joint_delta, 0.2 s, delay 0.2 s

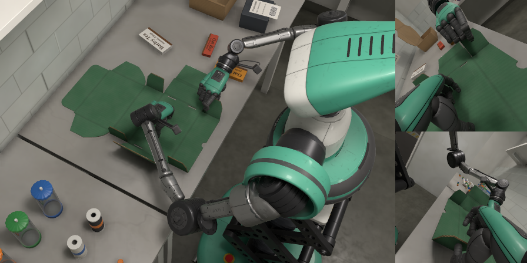R joints 24 66 -44 115 115 -47 -72, 358 -119 51, 3 37 -93, 8 93 37, 25, tips 17 19 106, 16 74 108, 6 44 74, -10 40 66, -22 39 60. L joints 42 21 -45 86 67 -75 -50, 470 4 17, 2 0 -100, -1 100 0, 48, tips 14 -3 125, 14 -88 125, 6 -43 73, -10 -41 64, -22 -40 59. Torso joints 284. Base. Camera 70 706 1321, 19 -48 -85, -89 -46 6

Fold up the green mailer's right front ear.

R568410412503368537622499t500501500i500500500m500500500r500500500l500499500 L501495488485486498503502t500500500i501497501m500500500r500500500l500500500 T499
